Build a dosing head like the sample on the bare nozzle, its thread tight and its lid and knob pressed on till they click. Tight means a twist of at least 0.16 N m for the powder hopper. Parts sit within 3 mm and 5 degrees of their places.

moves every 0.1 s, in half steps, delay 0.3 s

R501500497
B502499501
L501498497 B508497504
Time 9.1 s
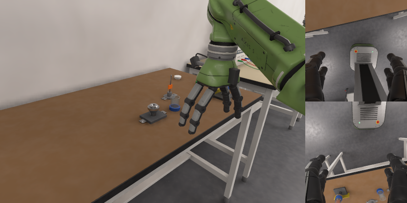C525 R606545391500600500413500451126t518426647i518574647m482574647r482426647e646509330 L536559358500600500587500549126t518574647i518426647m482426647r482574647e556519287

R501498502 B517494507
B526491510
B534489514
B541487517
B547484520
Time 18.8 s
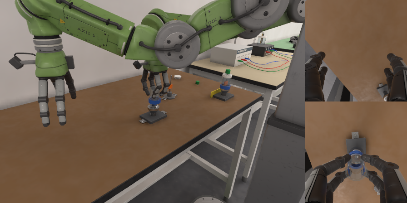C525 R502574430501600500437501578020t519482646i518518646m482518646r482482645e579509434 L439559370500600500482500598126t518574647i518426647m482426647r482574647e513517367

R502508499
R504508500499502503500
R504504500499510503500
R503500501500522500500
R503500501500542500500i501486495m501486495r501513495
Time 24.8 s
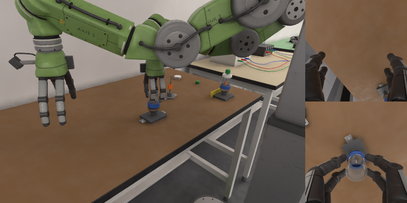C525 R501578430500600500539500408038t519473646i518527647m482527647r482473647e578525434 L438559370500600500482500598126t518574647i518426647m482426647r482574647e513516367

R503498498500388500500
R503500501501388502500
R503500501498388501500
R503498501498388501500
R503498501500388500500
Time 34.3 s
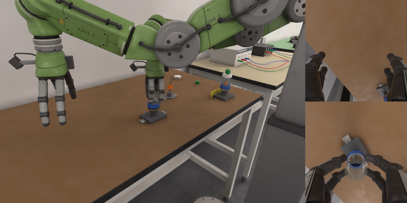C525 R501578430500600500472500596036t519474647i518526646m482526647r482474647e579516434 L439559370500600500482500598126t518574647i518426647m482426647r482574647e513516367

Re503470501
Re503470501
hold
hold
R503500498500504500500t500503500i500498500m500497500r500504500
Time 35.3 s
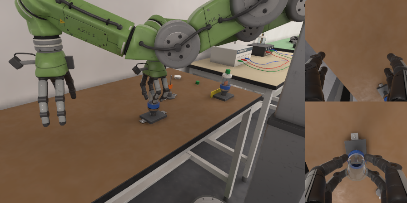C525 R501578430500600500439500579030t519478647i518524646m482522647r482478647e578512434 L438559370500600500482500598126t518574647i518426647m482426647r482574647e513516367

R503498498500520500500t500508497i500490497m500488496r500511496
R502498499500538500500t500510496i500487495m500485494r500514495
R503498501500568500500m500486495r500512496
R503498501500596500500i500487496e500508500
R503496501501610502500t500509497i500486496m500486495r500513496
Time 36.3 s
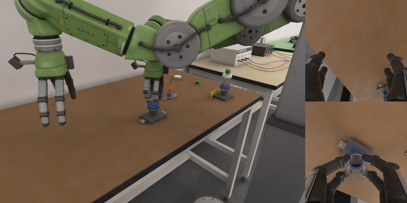C525 R501579430500600500537500593022t519481646i518519646m482517646r482483646e579515434 L438559370500600500482500598126t518574647i518426647m482426647r482574647e513516367

R503498501500612500500
R503498501500612500500
R504496502500612500500e497508499
R505496501500612500500
R505498501500612500500
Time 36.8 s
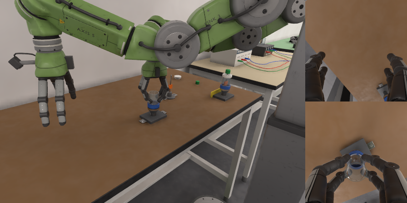C525 R501579430500600500599500515021t519482646i518519646m482517646r482483646e578519434 L438559370500600500482500598126t518574647i518426647m482426647r482574647e513516367

R505498501502610499500
R505498501500612500500
R505498501500612500500
R505498501499612498500
R504498500499612498500
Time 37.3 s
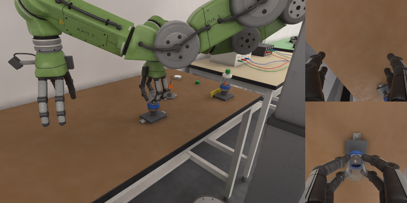C525 R501579430500600500564500423021t519482646i518519645m482517646r482483646e578522434 L438559370500600500482500598126t518574647i518426647m482426647r482574647e513517367

R506498499500612500500
R506496499500612500500
R506498499500612500500
R506498499500612500500
R506496499499612498500
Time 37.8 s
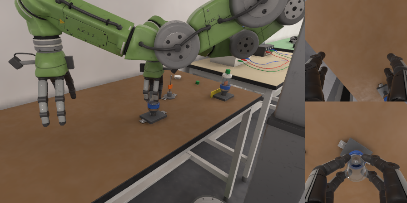C525 R501579430500600500466500406021t519482645i518519645m482517646r482483646e578526434 L438559370500600500482500598126t518574647i518426647m482426647r482574647e513517367

R506498499497610499500
R503498498498610501500e500506500
R503496498500612500500
R503496498500612500500
R503498498500604500500
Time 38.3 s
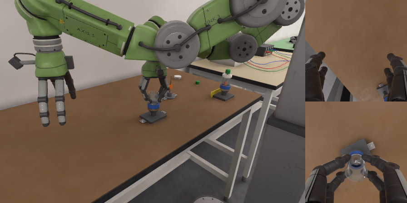C525 R501579430500600499402500481021t519482645i518519645m482517646r482483646e577529434 L438559370500600500482500598126t518574647i518426647m482426647r482574647e513517367

R503498498500566500500
hold
hold
hold
R503496498500498500500t499506498i500491497m500491497r500509497
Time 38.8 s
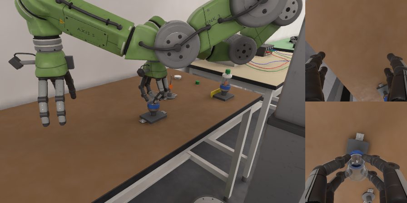C525 R501579430500600500419500558021t519482645i518519645m482517646r482483646e577531434 L438559370500600500482500598126t518574647i518426647m482426647r482574647e513516367

R503496498500494500500t500499500i500499500m500499500r500501500
Ri500501500m500501500r500499500
R502498499498496501500t500498500i500501500m500501500r500499500
R502498499498496501500t500498500i500501500m500501500r500498500
R502498499501492502500t500497500i500502500m500502500r500497500
R502498499501480502500t500494500i500505500m500506500r500492500
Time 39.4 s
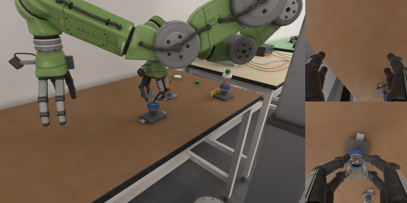C525 R501579430500600500417500556024t519481646i518521646m482519646r482482646e577531434 L438559370500600500482500598126t518574647i518426647m482426647r482574647e513516367

R502498499500462500500t499496501i500506500m500508500
R503500501500440500500t499497501i500503500
R503500501500420500500m500502500
R504500502500412500500
R503498501500410500500m500499500
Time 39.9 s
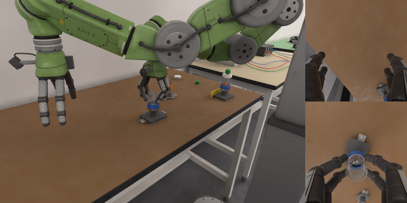C525 R501579430500600500409500542035t519475646i518526646m482525646r482475646e577531434 L438559370500600500482500598126t518574647i518426647m482426647r482574647e513516367

R503498501500410500500
R504498500500412500500
R504500500500412500500
R502498499500416500500
R502500499500446500500
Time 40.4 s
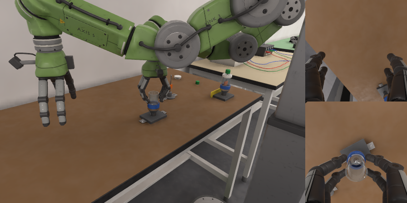C525 R501579430500600499406500465037t518474647i518527646m482527646r482473647e577529434 L439559370500600500482500598126t518574647i518426647m482426647r482574647e513516367

hold
R503498501
R503498501
hold
hold
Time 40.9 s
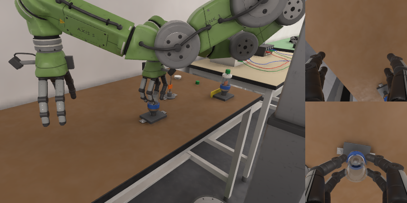C525 R501579430500600499440500420037t518474647i518527646m482527646r482473647e577528434 L438559370500600500482500598126t518574647i518426647m482426647r482574647e513516367

R501498502500502500500t500505500i500496500m500495500r500505500
R499498503500506500500
Rt500505500i500496500m500495500r500505500e503490501
R503500501501504502500t500504500i500496500m500495500r500505500
R503498501501504502500t500500499i500496500m500496500r500504500
R503498501500506500500t500501500i500499500m500499500r500501500
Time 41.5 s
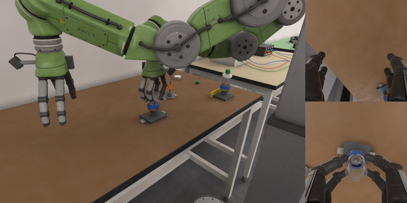C525 R501579430501600499438500422031t518478647i518524646m482523646r482476647e577528434 L438559370500600500482500598126t518574647i518426647m482426647r482574647e513516367

R503498501500520500500t500507498i500493498m500493498r500507498
R503500501501536502500t500511496i500487495m500487495r500512495
R503500501501548502500i500487496m500486495
R503498501500554500500t500509497
R502498499500554500500
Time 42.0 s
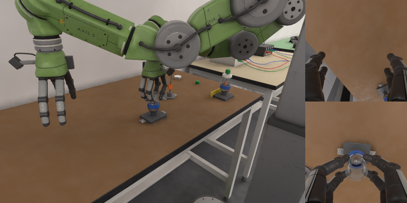C525 R501579430500600500432500427026t518480647i518522646m482520647r482481646e577527434 L438559370500600500482500598126t518574647i518426647m482426647r482574647e513516367

R502498499500552500500i500488496r500509497
R503498501500550500500
R503498501500550500500
R503498501500550500500i500488496r500511496
R503498501501550502500t500511496i500486495m500486494r500513495
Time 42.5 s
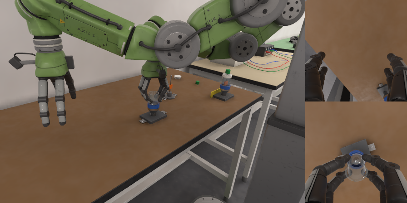C525 R501579430500600500406500466022t519482646i518520646m482518646r482483645e577529434 L438559370500600500482500598126t518574647i518426647m482426647r482574647e513516367

R503498501501550502500t500513495i500484494m500484493r500514494
R501498502500550500500m500483493r500515494
R501498502500550500500
R503498501500552500500
R502498499500552500500t499515494m500486495r500513495
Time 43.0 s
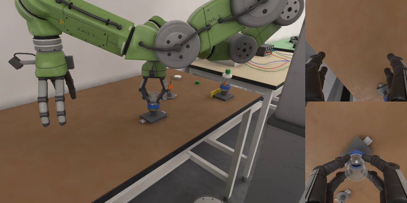C525 R501579430500600500401500512022t519481646i518519645m482518646r482483645e577530434 L438559370500600500482500598126t518574647i518426647m482426647r482574647e513516367

R502498499500498500500m500488496r500510496
hold
Ri500482494m500492497r500508496
hold
hold
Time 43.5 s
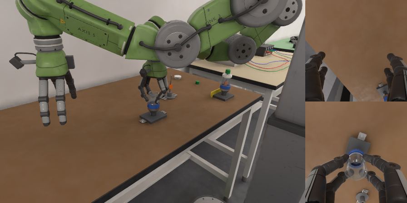C525 R501579431501600500409501541026t519479646i518521646m482513644r482487645e577531434 L439559371500600500482500598126t518574647i518426647m482426647r482574647e513516367

R503498501
hold
hold
hold
hold
R502498499t500508497i500490497m500496498r500504498
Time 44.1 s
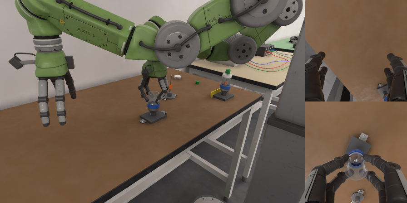C525 R501579431501600500407501537026t519479646i518521646m482513644r482487644e577531434 L438559370500600500482500598126t518574647i518426647m482426647r482574647e513516367

R501498497t499500500i500499500m500499500r500500501
Rt500499500i500501500m500501500r500499500
Rt500499500i500502500m500502500r500499500
R501496497
R502492496
R502478496
R502458499499500503500r500500499
R505438509499496503500
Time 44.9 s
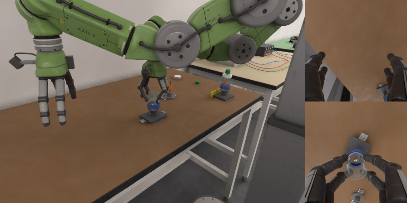C525 R501579431501600500407500537031t519477647i518524646m482516645r482485645e577531434 L439559371500600500482500598126t518574647i518426647m482426647r482574647e513516367

R509428523500492500500i500499500
R514446555501484497500i500498500
R520470584501476497500m500504501r500496501
R523486600500472500500i500500501m500506502r500494502
R522492603500470500500
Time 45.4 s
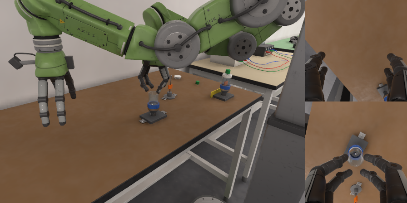C525 R502567433499600500406499534031t519477647i518524646m482516645r482484644e576527434 L439559370500600500482500598126t518574647i518426647m482426647r482574647e513516367

R524498602502470499500r500496501
R529500599502470499500m500502500
R534504596502470499500
R540508593502470499500m500501500
R539510588503472501500
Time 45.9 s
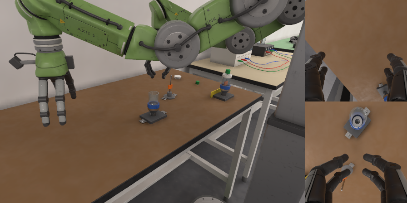C525 R507563458499600499400500510030t519477647i518523647m482521646r482478646e578523440 L439559371500600500482500598126t518574647i518426647m482426647r482574647e513516367

R540512578503476501500
R539510553502482499500
R534508529502486499500
R521502511
hold
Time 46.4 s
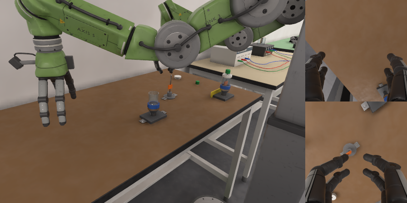C525 R516565482499600499401499483030t519477647i518523647m482523646r482477646e582522446 L439559370500600500482500598126t518574647i518426647m482426647r482574647e513516367

hold
hold
R505512501t499503500i500496500m500498500r500502500e502500499
R507524500t499505500i500494500m500495500r500504500e507504496
R507530500t500505500r500504500
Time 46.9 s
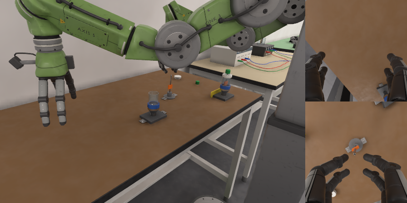C525 R520566486500600500403500477030t519477647i518523647m482523646r482477646e584523446 L439559370500600500482500598126t518574647i518426647m482426647r482574647e513516367

R504528500t500505500i500494499m500495500r500504500
R503520501t500505500i500494499m500495500r500504500
R503514501t500505500i500495500m500495500r500504500
Rt500505500i500496500m500495500r500504500
Rt500505500i500496500m500495500r500504500
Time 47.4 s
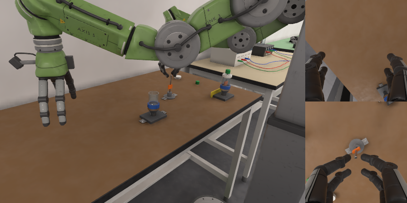C525 R521572486500600500403500477018t518483646i518517647m482518646r482481646e585524445 L439559370500600500482500598126t518574647i518426647m482426647r482574647e513516367

Rt500505500i500495500m500495500r500504500
Rt500505500i500495500m500495500r500504500
Rt500499500i500501500m500495500r500504500
Rt500499499i500500499m500495500r500505500
R502498499r500505500
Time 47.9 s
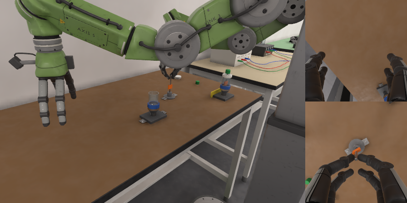C525 R521574486500600500403500477004t518491647i518511647m482511647r482487646e585525445 L439559370500600500482500598126t518574647i518426647m482426647r482574647e513516367

R502480499r500505500
R502460499t500503499i500495498m500495498r500504498
R499446498t500508497i500488495m500487494r500511494
R493440492t500513494i500482491m500480489r500517490
R474444472t500511495i500484492m500480489r500519490
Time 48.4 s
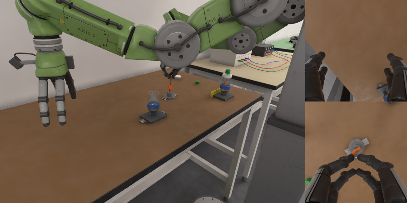C525 R521572486500600500403500477005t518490646i518511646m482506647r482492647e585525445 L438559370500600500482500598126t518574647i518426647m482426647r482574647e513516367

R459454448
R454460427t500510495
R458460415
R465460407
R472464403
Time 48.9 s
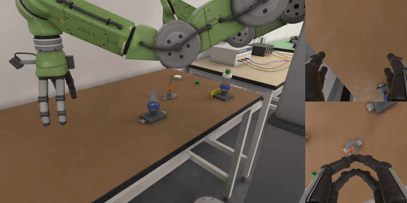C525 R516558480500600500403500477000t518494645i518505644m482504646r482494646e581518446 L439559370500600500482500598126t518574647i518426647m482426647r482574647e513516367

R476468402
R481472402
R480478405
R478484413
R480490432
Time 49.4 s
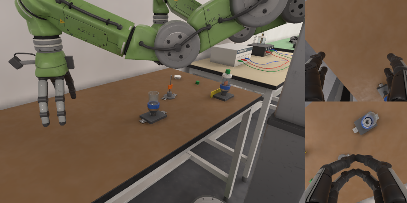C525 R506548456500600501403500477000t518494645i518505644m482504646r482494646e577513440 L438559370500600500482500598126t518574647i518426647m482426647r482574647e513516367

R487496454
R494498478
Re506464499
hold
hold
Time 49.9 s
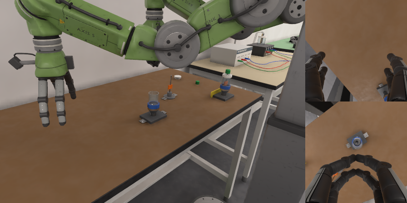C525 R500545435500600501403500477000t518494645i518505644m482504646r482494646e572510435 L438559370500600500482500598126t518574647i518426647m482426647r482574647e513516367

hold
hold
R509502515t500508496i500488494m500484491r500515492
R517506536t500498499i500500499m500498497r500503497e516492511 Le500502500
R524512560t500487501i500513502m500513500r500489500
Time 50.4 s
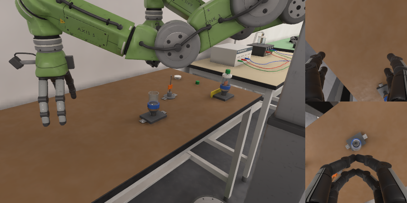C525 R500545435500600500403500477000t518494645i518505644m482504646r482494646e572511435 L439559370500600500482500598126t518574647i518426647m482426647r482574647e513516367

R526518578t500484502i500518503m500518501r500484501
R526524589
R523526593i500508501
R526530594500500500500
R530534592
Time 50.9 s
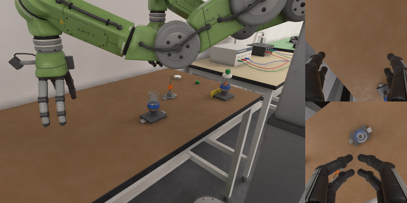C525 R504548446500600500403500477016t518483646i518515646m482514646r482485646e576511438 L439559370500600500482500598126t518574647i518426647m482426647r482574647e513517367

R535538586
R538540582
R541542576502498499500
R540538567
R537528546
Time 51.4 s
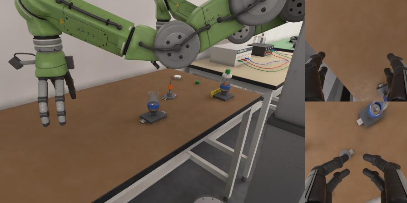C525 R511557471500600499403500477029t518477647i518523647m482522647r482477647e580516444 L438559370500600500482500598126t518574647i518426647m482426647r482574647e513517367

R533518524
R520510506
R510502501
hold
R502498499
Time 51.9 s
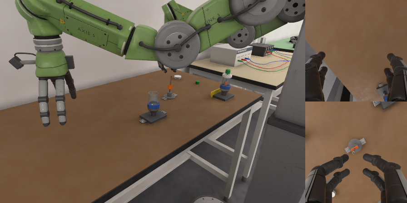C525 R520566486500600499403500476030t518477647i518523647m482522647r482477647e584520446 L439559371500600500482500598126t518574647i518426647m482426647r482574647e513517367

R501502497t500504500i500497500m500496500r500503500
R501510497t500506500i500494500m500494500r500505500
R501520495t500506500r500505500
R502526496t500504500i500495500m500495500r500505500
R502528496501500502500t500503499i500496499m500495499r500504499
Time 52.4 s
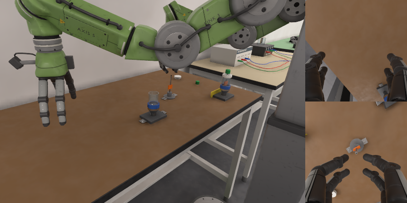C525 R521566486500600500403500476028t518478647i518522647m482522647r482478647e585520446 L439559370500600500482500598126t518574647i518426647m482426647r482574647e513517367

R502522499t500507497i500490496m500489496r500510497
R502514499t500501500i500499500m500500499r500501500
Rt500498501m500503501
hold
hold
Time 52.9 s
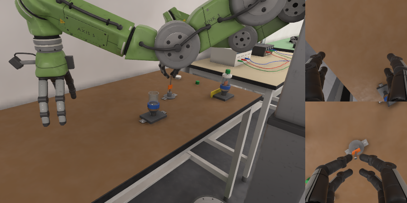C525 R521573485500600500403500477011t518487646i518513646m482512646r482486646e585523445 L439559370500600500482500598126t518574647i518426647m482426647r482574647e513517367

R503500501t500503500i500498500m500498500r500502500
R504500500t500505500i500495500m500495500r500504500
R504500500t500505500
Rt500505500i500495500m500495500r500504500
Rt500505500i500495500m500495500r500504500
Rt500500499i500499500m500495500r500504500
